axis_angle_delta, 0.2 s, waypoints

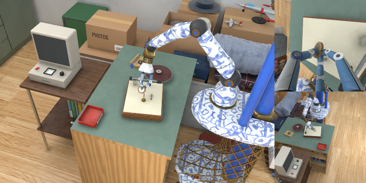R 540 60 964, -2 51 -86, -17 -85 -50, 4, tips 0 -15 146, 7 4 146, -5 3 146. Base. Camera 227 1250 2070, 21 -70 -68, -95 -31 3

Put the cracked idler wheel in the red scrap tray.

position: -0.1 0.0 2.2; rotation: 0.49 0.81 0.31 0.2; gripper: 0.0; thumb: 0.0 0.4 -0.2; index: -0.7 -0.3 -0.4; middle: 0.7 -0.4 -0.4
base: 0.0 0.0 0.0
